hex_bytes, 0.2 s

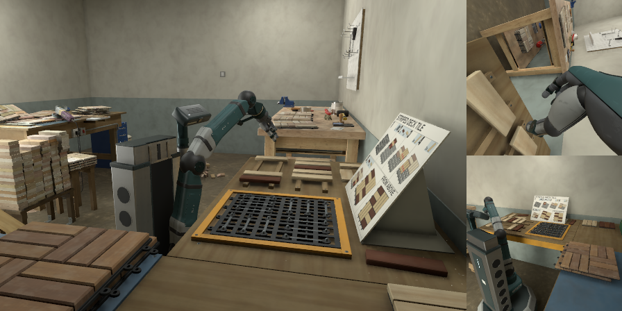R 189 252 1498, 55 83 -10, 26 -6 96, 35, tips 15 13 124, 15 81 126, 6 44 75. Base. Camera 366, 0 22 98, 100 0 0

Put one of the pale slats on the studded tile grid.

8268188AB85E7F476CA14800800800800800800800800800800800800
